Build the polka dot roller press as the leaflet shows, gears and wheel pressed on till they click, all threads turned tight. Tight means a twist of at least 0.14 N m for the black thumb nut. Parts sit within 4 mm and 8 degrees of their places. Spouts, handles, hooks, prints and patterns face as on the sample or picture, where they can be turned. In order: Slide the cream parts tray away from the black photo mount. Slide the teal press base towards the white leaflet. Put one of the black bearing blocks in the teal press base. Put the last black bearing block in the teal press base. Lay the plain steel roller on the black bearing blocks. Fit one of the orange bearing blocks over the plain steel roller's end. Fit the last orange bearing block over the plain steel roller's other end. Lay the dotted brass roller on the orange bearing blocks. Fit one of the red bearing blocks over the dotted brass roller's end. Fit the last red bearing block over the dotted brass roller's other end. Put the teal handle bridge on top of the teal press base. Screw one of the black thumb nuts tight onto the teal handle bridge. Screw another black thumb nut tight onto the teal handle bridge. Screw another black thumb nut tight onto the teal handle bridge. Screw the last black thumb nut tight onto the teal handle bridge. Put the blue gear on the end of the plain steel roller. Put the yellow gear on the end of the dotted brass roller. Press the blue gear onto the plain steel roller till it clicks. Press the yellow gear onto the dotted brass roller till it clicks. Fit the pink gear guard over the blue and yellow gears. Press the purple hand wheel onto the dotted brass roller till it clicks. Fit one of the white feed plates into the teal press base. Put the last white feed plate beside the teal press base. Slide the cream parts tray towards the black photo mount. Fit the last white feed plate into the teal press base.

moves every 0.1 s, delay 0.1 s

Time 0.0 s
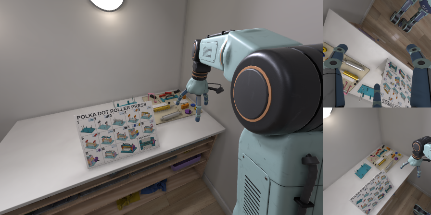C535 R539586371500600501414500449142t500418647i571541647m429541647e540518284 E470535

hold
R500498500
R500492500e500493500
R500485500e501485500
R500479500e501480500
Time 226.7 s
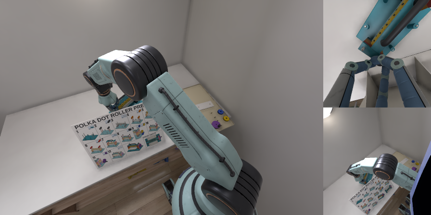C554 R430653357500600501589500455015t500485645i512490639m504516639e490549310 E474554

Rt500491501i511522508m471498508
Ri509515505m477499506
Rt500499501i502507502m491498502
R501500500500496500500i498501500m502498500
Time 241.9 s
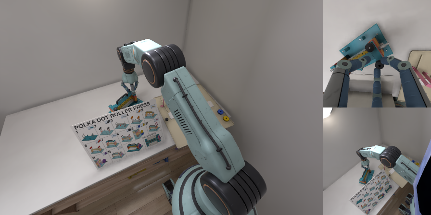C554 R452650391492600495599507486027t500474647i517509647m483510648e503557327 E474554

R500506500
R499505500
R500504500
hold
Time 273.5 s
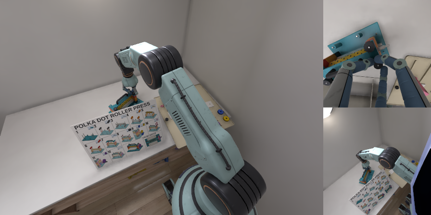C554 R453654390500600500600500502020t500484645i515494642m497521643e501556325 E474554

Rt500493501i508513503m486494503
Rt500497501i506519504m489493502
R501500500500496500500t500499501i504515503m493494502
R500498500500480500500i499506502m496496501
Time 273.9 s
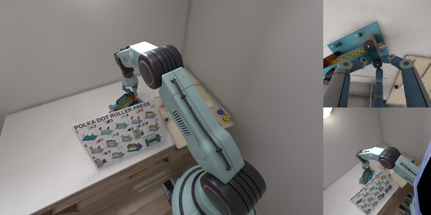C554 R454654390500600500600500505030t500478646i522512646m483514646e501556325 E474554

R500496500500462500500i498499501
R500496500500453500500i497497500
R501498500500451500500m499500500
R501500500499452500500m499500500
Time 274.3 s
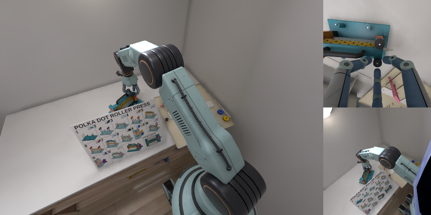C554 R454652390500600501576500565029t500478646i520511647m481512647e501555325 E474554

R501500501499453500500
R501501501500452501500
R500501501500451501500
R500503500500452500500
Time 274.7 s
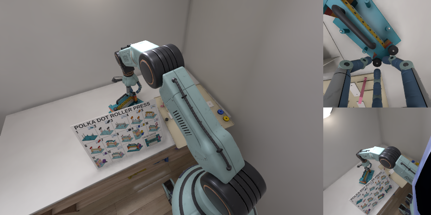C554 R454652390499600500514500599029t500478646i520511647m480512647e501556325 E474554

R500505500500456500500
R500503500500473500500
R500500501500490500500
hold
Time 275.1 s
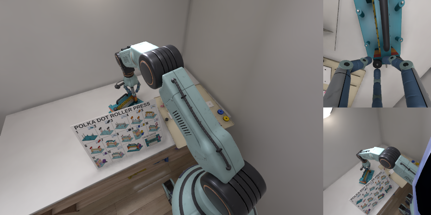C554 R454654390499600500471500596029t500478646i519511647m480512647e501557326 E474554

R500500500
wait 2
R500500499t500504500i495497500m504497500
R500500498500500499500
Rt500505500i495497500m504497500
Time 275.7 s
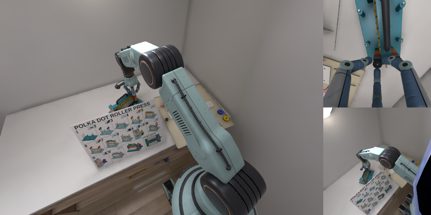C554 R454654390500600500471500596023t500481646i517509647m483510647e501556325 E474554

Rt500505500i499499499m505498500
Rt500504500m505498500
Rt500503499i493496497m505497498
Rt500509495i484490492m513492492
R500501500500504500500t500515491i477487486m520488486
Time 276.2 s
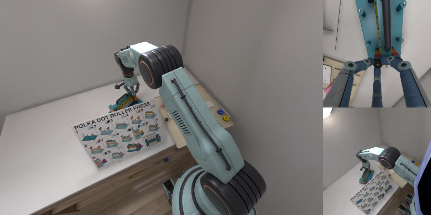C554 R454654390500600500471500596017t500484646i515509647m486508647e501556325 E474554

R500500499500521500500
R500500499500540500500m519490488
R499500499500548500500i477489487m518488488
R500499499500550500500i475492487m517486488
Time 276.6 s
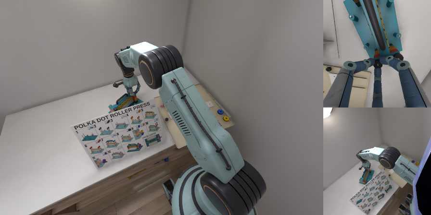C554 R454654390500600500521500598015t500486645i517503646m490512646e501557325 E474554

R499499499500550500500t500514493i472495486m516482487
R499499500500550499500t500516491i468497483m516478485
R499499500501550499500t500518490i465499481m516474483
R499499501501551500500t501519489i463502480m514470482
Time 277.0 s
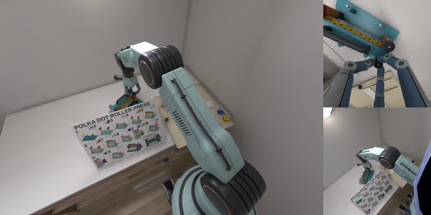C554 R454654389500600499576500565016t500486645i518497645m495516644e501556325 E474554

R500499501500551500500t501519489i464506481m514467481
R501498500500547500500t501518490i467511484m512465481
R502498500501529500500t501518490i469515487m510462481
Rt502517489i471518488m507461481
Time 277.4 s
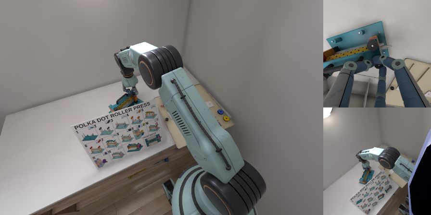C554 R453654389499600499600501501014t500488644i512490641m501518642e501556325 E474554

R503498501500503499500t502517489
Rt502517489i470518488
Rt502517489m504461483
Rt502513492i476509490m508471485
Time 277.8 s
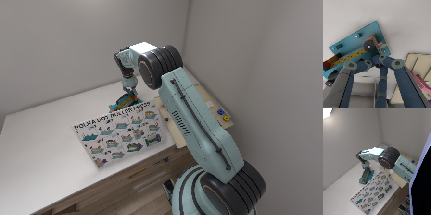C554 R453654389500600499600500496015t500488644i512489641m502518642e501557325 E474554

R503498502t501505498i492502498m503490497
Rt500499500i501501500m499501500
R502498502501500500500t500497500i502502500m497502500
Rt500496499i503504500m494502500
R502499502t500491501i507514503m486501503
Rt500490502i510517505m485498504
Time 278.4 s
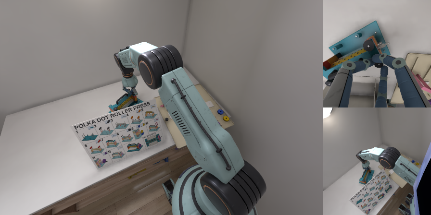C554 R454654389500600500600500496021t500483644i516490641m499520642e501556325 E474554

Rt500493502i508522506m488496504
R501500500500497500500t500499501i506519504m492494502
R500498500500481500500i499509501m494494501
R500496500500463500500t500502500i496500500
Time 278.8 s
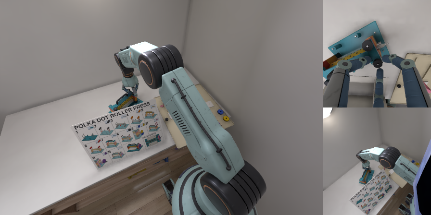C554 R454654390500600500600500502033t500476646i524513647m484515646e501556325 E474554

R500496500500456500500
R501498500499455500500
R501500500499455500500
R501502501500455500500
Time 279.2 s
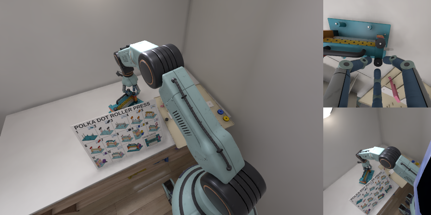C554 R454652389500600500578500563029t500477646i520512646m481512646e501556325 E474554

R500503501500455500500
R500504500499457500500
R500503500500473500500
R500501500500491501500
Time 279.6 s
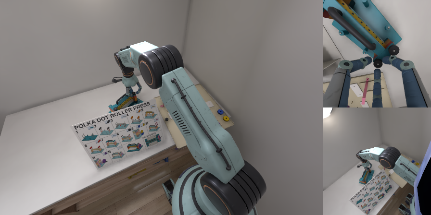C554 R454654390500600500525500597029t500477646i520512646m481512646e501556325 E474554

hold
hold
hold
Rt500504500i496498500m503497500
R500500501
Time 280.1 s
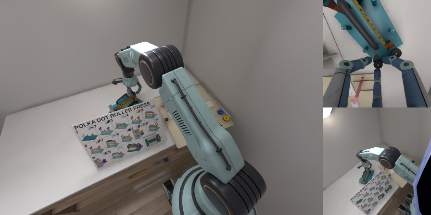C554 R454654390500600500522500598027t500478646i519511647m481511646e501556325 E474554

R500500501501500499500t500504500i496497500m503498500
Rt500504500i496497500m504498500
R500500499500500500500t500504500i500501500m504498500
Rt500504500i500501499m504498500
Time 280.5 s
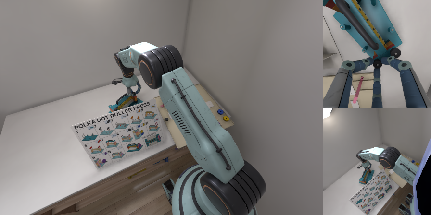C554 R454654390500600501522499598020t500483646i517509647m485509647e501556325 E474554

R500500500t500503498i492495496m506497497
R500500500500502500500t500511494i481488490m515491491
R500500500500513500500t500515491i477486486m520488486
R500500500500524500500t500516492i477486486m520487486
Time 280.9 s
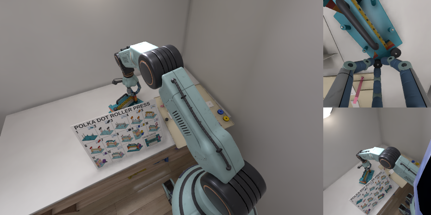C554 R454654390500600500526500597016t500485646i515509646m487508646e501556325 E474554

R500499499500530500500t500516491i476487485m521486486
R499499499500531500500t500514493i478490488m517488489
R499499500500531500500i476492487m515488489
R499499500500528500500t500516491i472492484m516485487
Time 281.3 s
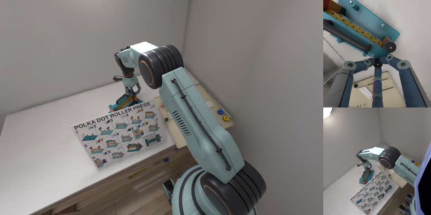C554 R454654390500600500565500576016t500485645i518504646m490510645e501556325 E474554

R499499501500517500500t500518490i468493482m517481486
Rt500520488i465493479m518478483
hold
Rt501520488i465495480m517477483
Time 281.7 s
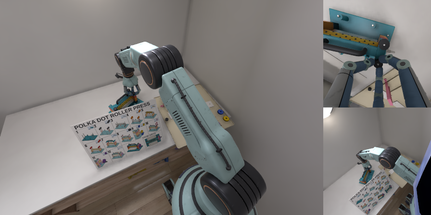C554 R454654389500600499579500561015t500485645i518503646m491512645e501556325 E474554

Rt501516491i473493485m516484487
Rt500505498i490498497m505493497
Rt500499500i501500500m499501500
Rt500497500i502502500m497501500
Rt500497500i502502500m497501500
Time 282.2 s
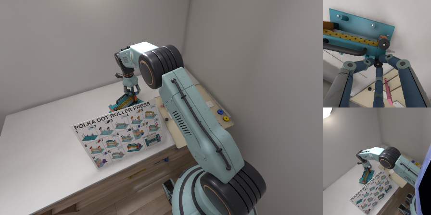C554 R454654390500600500579500561019t500483646i520503646m490513645e501556325 E474554

Ri502502500
Ri501501500
Rt500499500i500503500m497500500
Rt500498500i498504500m495499501
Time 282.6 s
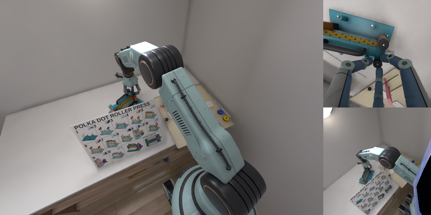C554 R454654390500600500579500561023t500481646i521505646m487513645e501556325 E474554

R500498500i498505500m495498501
R501494500t500498501m496498501
R506487502
R514481503499500501500i500501500m498500500
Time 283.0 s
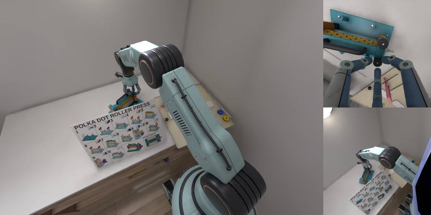C554 R455651390500600500579500561026t500478647i519510646m482511646e502555325 E474554

R526479502497499503500i500501500
R538480499496499504500m499500500
R546488491496498505500
R551496483496498505500
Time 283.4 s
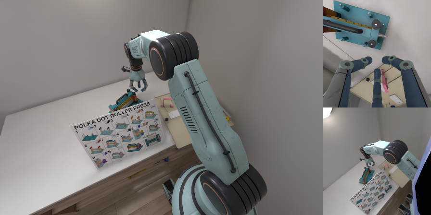C554 R470643389494600495578508563028t500478647i519511646m481511646e512544323 E474554

R552504476495498505500
R549511472495498505500
R547517468495498505500
R542521465495498505500
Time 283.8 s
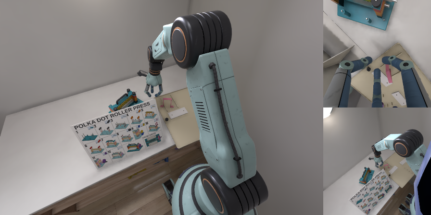C554 R494649375485598487574520564028t500478647i519511646m481511646e524533319 E474554

R535527463495498504500
R527530464496498504500
R518530468496498504500
R511527474497499503500
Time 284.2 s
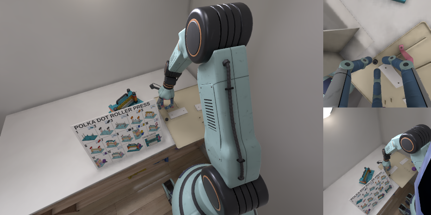C554 R504660361480596482571527565028t500478647i519511646m481511646e530532319 E474554

R504520483498499501500
R501512491
R500506496
hold
